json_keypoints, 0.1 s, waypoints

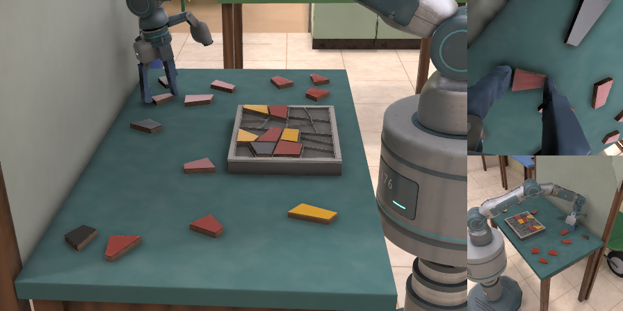R 521 -495 21, -19 -2 -98, -97 -13 19, 59. Base. Camera 870 1006 604, -29 -85 -45, -94 33 -2
{"arm": {"points": [543.4, -493.5, 139.0, 559.1, -490.1, 13.7, 482.4, -500.6, 28.6]}, "base": [0.0, 0.0, 0.000]}

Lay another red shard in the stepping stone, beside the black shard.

{"arm": {"points": [543.6, -492.8, 138.7, 559.1, -490.0, 13.4, 482.5, -500.5, 28.4]}, "base": [1.1, 0.0, 0.000]}
